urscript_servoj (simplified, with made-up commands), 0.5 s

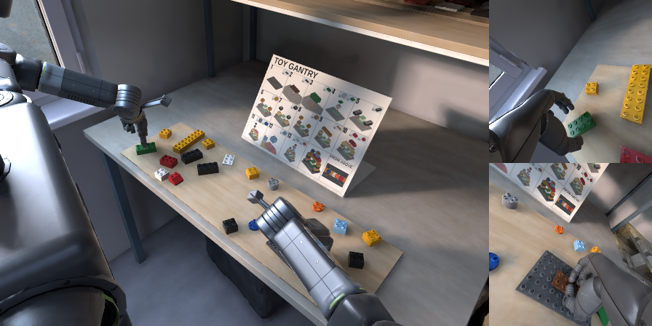R joints 64 20 -92 97 26 -76 84, 470 -6 23, 0 0 -100, 100 5 0, 0, tips 18 36 106, 19 55 106, 6 43 74, -10 40 66, -21 39 60. L joints 87 94 -117 106 40 -66 107, 311 604 58, 0 0 -100, -28 -96 0, 53, tips 15 -13 124, 24 -81 125, 6 -81 125, -10 -40 66, -22 -39 60. Torso joints 352. Base. Camera 73 -343 705, 43 64 -63, 83 -56 0
right: servoj([1.1089, 0.3491, -1.6128, 1.6889, 0.4543, -1.3191, 1.4690])
right: rq_move(255)
right: set_thumb([0.018, 0.036, 0.106])
right: set_index([0.019, 0.055, 0.106])
right: set_middle([0.006, 0.043, 0.074])
right: set_ring([-0.010, 0.040, 0.066])
right: set_little([-0.021, 0.039, 0.060])
left: servoj([1.5250, 1.6389, -2.0419, 1.8462, 0.7014, -1.1523, 1.8647])
left: rq_move(114)
left: set_thumb([0.015, -0.013, 0.124])
left: set_index([0.024, -0.081, 0.125])
left: set_middle([0.006, -0.081, 0.125])
left: set_ring([-0.010, -0.040, 0.066])
left: set_little([-0.022, -0.039, 0.060])
set_torso([0.352])
set_base([0.000, 0.000, 0.0000])

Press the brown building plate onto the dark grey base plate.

right: servoj([1.1015, 0.3457, -1.6416, 1.6699, 0.4416, -1.2937, 1.4891])
right: set_thumb([0.018, 0.036, 0.108])
right: set_index([0.018, 0.060, 0.109])
right: set_little([-0.021, 0.039, 0.059])
left: servoj([1.5257, 1.6380, -2.0411, 1.8441, 0.7036, -1.1522, 1.8622])
left: set_middle([0.006, -0.081, 0.126])
left: set_ring([-0.010, -0.041, 0.066])
left: set_little([-0.021, -0.039, 0.059])
set_base([0.000, 0.000, 0.0001])
